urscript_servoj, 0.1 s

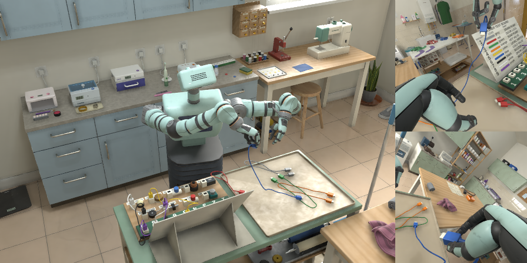R joints 117 8 -33 46 97 -91 34, 566 191 332, 4 20 -98, 57 80 19, 6, tips 14 27 105, 13 52 105, 6 38 53. L joints 14 86 35 118 131 -93 73, 425 331 244, 0 -50 -87, -100 0 0, 16, tips 12 -20 105, 13 -59 105, 5 -37 62. Torso joints 185. Base. Camera 1901 -253 1320, -83 12 -55, 16 99 -2
servoj([2.0353, 0.1481, -0.5800, 0.8024, 1.6932, -1.5826, 0.5859]) # right
rq_move(236) # right
set_thumb([0.014, 0.027, 0.105]) # right
set_index([0.013, 0.052, 0.105]) # right
set_middle([0.006, 0.038, 0.053]) # right
servoj([0.2363, 1.4982, 0.6114, 2.0624, 2.2880, -1.6190, 1.2713]) # left
rq_move(205) # left
set_thumb([0.012, -0.020, 0.105]) # left
set_index([0.013, -0.059, 0.105]) # left
set_middle([0.005, -0.037, 0.062]) # left
set_torso([0.185])
set_base([0.000, 0.000, 0.0000])

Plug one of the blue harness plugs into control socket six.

rq_move(255) # right
set_thumb([0.015, 0.037, 0.102]) # right
set_index([0.014, 0.042, 0.102]) # right
set_index([0.012, -0.060, 0.105]) # left
set_middle([0.005, -0.036, 0.062]) # left
set_base([0.000, 0.000, 0.0001])
